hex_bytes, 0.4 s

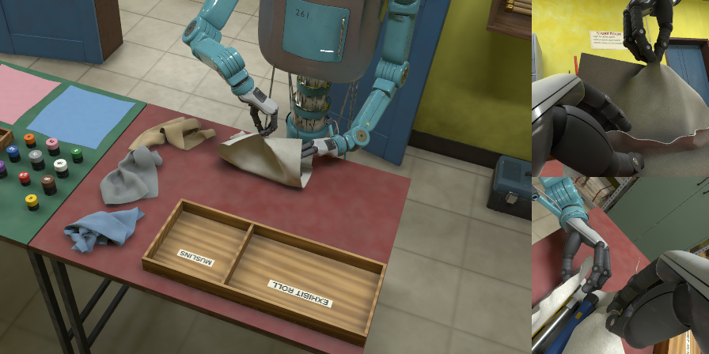R 55 1096 1291, -2 100 -5, 94 0 -34, 0, tips 15 44 122, 20 57 125, 4 52 122. L 149 1212 1299, -87 46 -19, 24 72 65, 27, tips 15 -26 124, 21 -68 125, 4 -68 125. Base. Camera 2025, 4 70 71, 100 -6 0

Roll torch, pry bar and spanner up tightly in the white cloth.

70D8048047F973981EFFF8008008008008008008008008008B985E8787B87CA7C7AF37FE8208008007E18008007F2801800800800
